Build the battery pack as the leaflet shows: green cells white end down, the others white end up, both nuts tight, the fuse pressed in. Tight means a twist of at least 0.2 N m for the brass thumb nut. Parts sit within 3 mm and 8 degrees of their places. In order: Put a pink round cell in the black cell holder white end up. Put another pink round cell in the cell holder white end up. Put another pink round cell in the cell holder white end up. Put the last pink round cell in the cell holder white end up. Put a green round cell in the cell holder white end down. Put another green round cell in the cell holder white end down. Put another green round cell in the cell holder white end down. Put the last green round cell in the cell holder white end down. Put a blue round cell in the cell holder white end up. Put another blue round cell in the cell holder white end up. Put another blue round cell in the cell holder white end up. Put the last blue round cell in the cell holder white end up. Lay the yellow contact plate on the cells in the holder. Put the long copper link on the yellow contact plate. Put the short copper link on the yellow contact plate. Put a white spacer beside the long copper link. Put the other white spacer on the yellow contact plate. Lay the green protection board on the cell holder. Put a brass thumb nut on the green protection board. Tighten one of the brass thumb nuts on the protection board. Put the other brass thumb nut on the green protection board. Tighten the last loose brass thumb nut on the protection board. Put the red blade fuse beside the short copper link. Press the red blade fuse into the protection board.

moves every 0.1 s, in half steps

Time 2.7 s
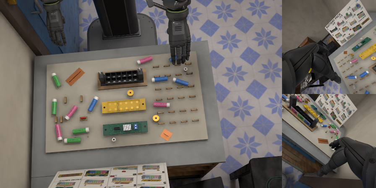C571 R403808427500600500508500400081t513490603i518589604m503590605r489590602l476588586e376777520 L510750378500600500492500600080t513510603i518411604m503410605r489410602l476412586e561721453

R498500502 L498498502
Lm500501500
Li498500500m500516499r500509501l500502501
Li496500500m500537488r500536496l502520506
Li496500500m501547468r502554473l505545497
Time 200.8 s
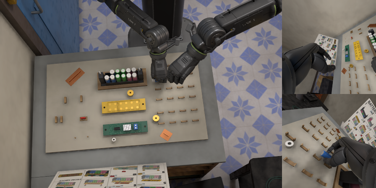C571 R502831385500600500509500400005t513527604i516552605m506537556r492533551l482533546e447785463 L511769360490597480579520557011t512477605i513444606m505463562r492466555l482467550e600724417

R500488502
hold
Rt504518494m500501498r500501498l500501498
hold
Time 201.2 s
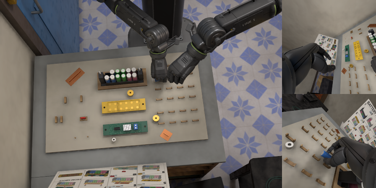C571 R502830385500600500509500400005t513527604i516552605m506538553r492534549l482535544e446784462 L511769360490597480579520557011t512477605i513444606m505463562r492466555l482467550e600724417

hold
R500484502
R497466504r500501499
R492440509500504500500
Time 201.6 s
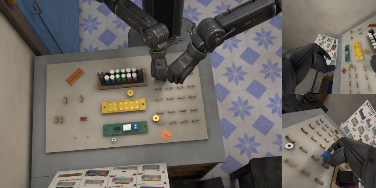C571 R501827385500600500509500400005t514527604i516552605m506538553r492535547l482535543e446784462 L511769360490597480579520557011t512477605i513444606m505463562r492466555l482467550e600724417

R482420517500506500500
R456416538500510500500
R431426562500514500500
R409460582500516500500e464498603
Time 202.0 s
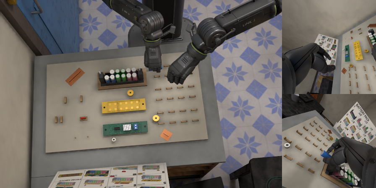C571 R494814391500600499503499400005t514527604i516552605m506538553r492535547l482535543e442784467 L511769360490597480579520557011t512477605i513444606m505463562r492466555l482467550e600724417

R399498591500518500500e474494634
R407546582502518502500t504519493r499501500e479488628
R426580565502518502500e479484598
R453594542500514502500
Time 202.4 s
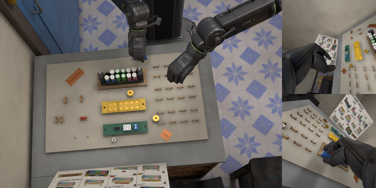C571 R481819402500600500494500400005t515527604i516552605m506538553r491536547l482535543e437783486 L511769360490597480579520557011t512477605i513444606m505463562r492466555l482467550e600724417

R475588524500510502500
R489568512
R495548507
R497528504
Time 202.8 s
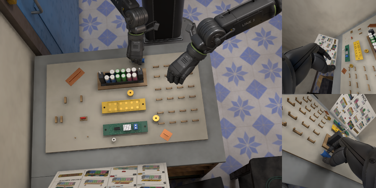C571 R478833405500600500490500401005t515527604i516552605m506538553r491536547l482535543e437782491 L511769360490598480579520557011t512477605i513444606m505463562r492466555l482467550e600724417

hold
hold
hold
hold
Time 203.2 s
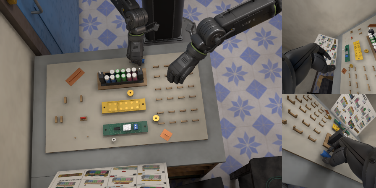C571 R478834405500600500490500401005t515527604i516552605m506538553r491536547l482535543e437782491 L511769360490597480579520557011t512477605i513444606m505463562r492466555l482467550e600724417

hold
Rt502514495i501485494
Rt501505499i500495499
Rt500499500i500501500
Rt500499500i500501500
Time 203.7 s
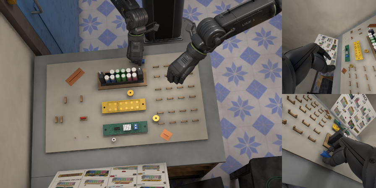C571 R478834405500600500490500401006t516526605i516552606m506538553r491536547l482535543e437782491 L511769360490597480579520557011t512477605i513444606m505463562r492466555l482467550e600724417

Rt500498500i500502500
Rt500498500i500502500
Rt500497500i500503500
Rt500497500i500502500m500500501r500500501l500500501
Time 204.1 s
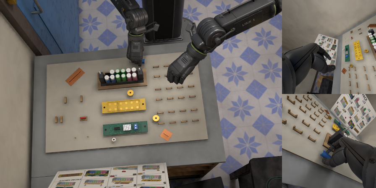C571 R478834405500600500490500401011t515523605i516555606m506538553r491536547l482535543e437782491 L511769360490597480579520557011t512477605i513444606m505463562r492466555l482467550e600724417

Rt499498500i499502500m500499504l500499503
Rt498499500i498501500m500498506r500498505l500499502
R500496502i498501500m500499506r500499503l501498504
R500482502i498500500m500500505r501497504l500500503
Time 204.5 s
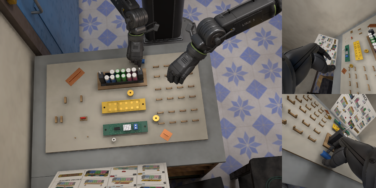C571 R478834405500600500490500401013t514521605i514557606m506536558r491534551l482534546e437782491 L511769360490597480579520557011t512477605i513444606m505463562r492466555l482467550e600724417

R500466502501500496500t499500500i499500500m500500504r501499503
R491454504499500482500l500500502
R479452504497500465500r500501503l501499502
R462460507494500446500l501499502
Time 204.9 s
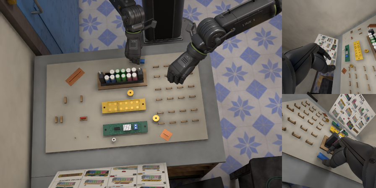C571 R477828405505600500490500401013t513521605i513557606m506536562r492533554l482534548e434781492 L511769360490597480579520557011t512477605i513444606m505463562r492466555l482467550e600724417

R449468509492500433500
R446480508493500431500
R448490506494500438500e389434505
R458504504495500452500
